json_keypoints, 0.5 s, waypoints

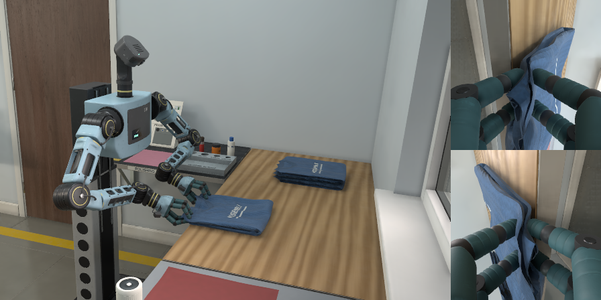R 381 -111 18, 90 18 -39, -40 0 -92, 3, tips 18 -12 128, 19 7 127, -19 10 129, -19 -9 129. L 385 93 20, 91 -1 -40, 40 0 91, 3, tips 19 12 129, 19 -8 129, -19 -11 129, -19 9 129. Base. Camera 923 -1561 779, -26 92 -30, 96 28 5
{"right": {"points": [273.2, -133.0, 65.8, 385.7, -111.0, 28.8, 376.6, -110.9, 8.1], "thumb": [18.5, -11.5, 128.4], "index": [18.6, 7.3, 127.5], "middle": [-18.6, 9.7, 128.9], "ring": [-18.6, -8.6, 128.5]}, "left": {"points": [275.7, 93.4, 68.3, 390.2, 92.6, 30.4, 380.8, 92.6, 9.2], "thumb": [18.7, 11.5, 128.5], "index": [18.6, -7.9, 128.6], "middle": [-18.6, -10.8, 129.4], "ring": [-18.6, 9.5, 128.9]}, "base": [0.0, 0.0, 0.000]}

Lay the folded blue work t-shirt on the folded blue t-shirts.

{"right": {"points": [356.5, -134.1, 219.5, 465.9, -112.4, 174.3, 456.7, -112.1, 156.5], "thumb": [18.5, 6.5, 119.3], "index": [18.6, -17.6, 111.5], "middle": [-18.6, -18.3, 111.5], "ring": [-18.6, 19.3, 111.3]}, "left": {"points": [359.6, 92.6, 221.3, 470.5, 91.9, 174.5, 461.2, 91.9, 156.8], "thumb": [18.5, -6.2, 119.5], "index": [18.6, 20.0, 110.6], "middle": [-18.6, 19.1, 110.3], "ring": [-18.6, -19.5, 110.9]}}
